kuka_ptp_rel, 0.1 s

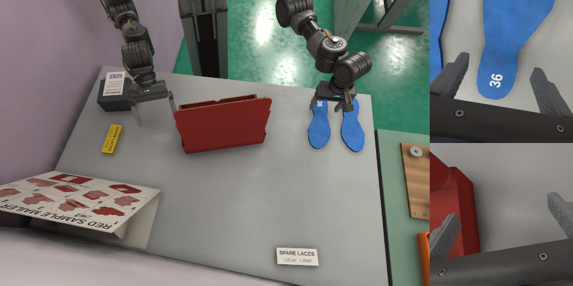R joints -10 8 -17 119 17 -71 0, 450 -225 122, 60 2 -80, 3 -100 0, 110. L joints 11 5 10 88 14 -100 -43, 469 372 50, 0 0 -100, -31 -95 0, 78. Torso joints 916. Base. Camera 866 -50 798, -40 1 -92, 15 99 -6

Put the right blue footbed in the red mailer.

R: PTP_REL {A1 -0.02, A2 0.11, A3 -0.21, A4 0.09, A5 0.32, A6 0.00, A7 -0.10}
L: PTP_REL {A1 0.13, A2 -0.27, A3 0.38, A4 -1.43, A5 -0.15, A6 1.41, A7 -0.20}
